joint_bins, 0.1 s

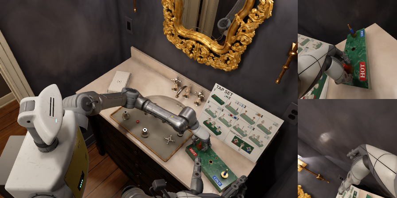R joints 60 33 -2 139 36 -101 122, 583 -145 688, 50 86 -13, 86 -51 -3, 104, tips 9 -10 133, 25 112 135, 7 113 135, -11 113 131. L joints 30 47 -37 95 49 -56 11, 682 304 70, -1 0 -100, -89 46 1, 34, tips 15 -26 134, 27 -77 136, 6 -77 135, -11 -45 60. Torso joints 920. Base. Camera 402 -435 1288, -1 67 -74, 100 0 -1

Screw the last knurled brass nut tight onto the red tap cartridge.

128 128 128 128 128 128 128 255 128 128 128 128 128 128 128 128 128 128 128 128 125 115 132 128 95 106 169 68 129 126 128 128 130 128 129 131 128 128 128 128 128 128 128 128
